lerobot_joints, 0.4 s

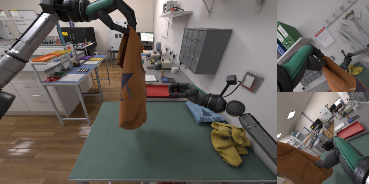R joints 15 43 -7 111 89 -36 50, 525 -148 1196, 15 98 -11, 99 -15 0, 52, tips 15 13 124, 21 80 126, 4 81 125, -12 81 122, -27 83 109. L joints 89 29 -45 66 133 -75 -49, 508 28 1430, 0 -71 -71, 6 71 -71, 0, tips 17 -46 121, 20 -60 126, 4 -57 125, -12 -53 121, -28 -55 109. Torso joints 368. Base. Head 0 30. Camera 102 0 1449, 85 0 -52, 0 -100 0
{"right_j1.pos": 15.4, "right_j2.pos": 43.1, "right_j3.pos": -7.4, "right_j4.pos": 111.4, "right_j5.pos": 89.1, "right_j6.pos": -36.3, "right_j7.pos": 49.7, "right_grip.pos": 54, "right_thumb_x.pos": 15.0, "right_thumb_y.pos": 13.4, "right_thumb_z.pos": 124.4, "right_index_x.pos": 20.8, "right_index_y.pos": 80.2, "right_index_z.pos": 125.5, "right_middle_x.pos": 3.9, "right_middle_y.pos": 80.5, "right_middle_z.pos": 125.4, "right_ring_x.pos": -12.4, "right_ring_y.pos": 81.0, "right_ring_z.pos": 121.8, "right_little_x.pos": -27.1, "right_little_y.pos": 83.0, "right_little_z.pos": 108.9, "left_j1.pos": 89.1, "left_j2.pos": 28.6, "left_j3.pos": -45.3, "left_j4.pos": 66.3, "left_j5.pos": 133.5, "left_j6.pos": -74.8, "left_j7.pos": -49.3, "left_grip.pos": 0, "left_thumb_x.pos": 17.1, "left_thumb_y.pos": -46.0, "left_thumb_z.pos": 121.4, "left_index_x.pos": 20.4, "left_index_y.pos": -59.9, "left_index_z.pos": 125.8, "left_middle_x.pos": 4.5, "left_middle_y.pos": -57.5, "left_middle_z.pos": 124.8, "left_ring_x.pos": -12.1, "left_ring_y.pos": -53.1, "left_ring_z.pos": 121.4, "left_little_x.pos": -28.0, "left_little_y.pos": -55.0, "left_little_z.pos": 109.3, "t1.pos": 367.8, "forward.pos": 0.0, "left.pos": 0.0, "turn_left.pos": 0.0, "pan.pos": 0.0, "tilt.pos": 30.1}

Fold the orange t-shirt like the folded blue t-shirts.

{"right_j1.pos": 23.5, "right_j2.pos": 39.0, "right_j3.pos": -8.3, "right_j4.pos": 99.9, "right_j5.pos": 106.3, "right_j6.pos": -53.0, "right_j7.pos": 31.8, "right_grip.pos": 53, "right_thumb_x.pos": 15.0, "right_thumb_y.pos": 14.3, "right_thumb_z.pos": 124.4, "right_index_x.pos": 20.7, "right_index_y.pos": 80.1, "right_index_z.pos": 125.5, "right_middle_x.pos": 3.8, "right_middle_y.pos": 80.1, "right_middle_z.pos": 125.3, "right_ring_x.pos": -12.4, "right_ring_y.pos": 80.9, "right_ring_z.pos": 121.8, "right_little_x.pos": -27.0, "right_little_y.pos": 82.9, "right_little_z.pos": 108.9, "left_j1.pos": 87.6, "left_j2.pos": 30.0, "left_j3.pos": -43.7, "left_j4.pos": 69.8, "left_j5.pos": 134.8, "left_j6.pos": -76.5, "left_j7.pos": -49.7, "left_grip.pos": 0, "left_thumb_x.pos": 18.3, "left_thumb_y.pos": -61.0, "left_thumb_z.pos": 113.9, "left_index_x.pos": 20.5, "left_index_y.pos": -44.8, "left_index_z.pos": 119.8, "left_middle_x.pos": 4.7, "left_middle_y.pos": -52.3, "left_middle_z.pos": 122.4, "left_ring_x.pos": -12.1, "left_ring_y.pos": -53.1, "left_ring_z.pos": 121.4, "left_little_x.pos": -28.0, "left_little_y.pos": -55.0, "left_little_z.pos": 109.3, "t1.pos": 367.8, "forward.pos": 0.1, "left.pos": -0.1, "turn_left.pos": 0.0, "pan.pos": 0.0, "tilt.pos": 30.1}
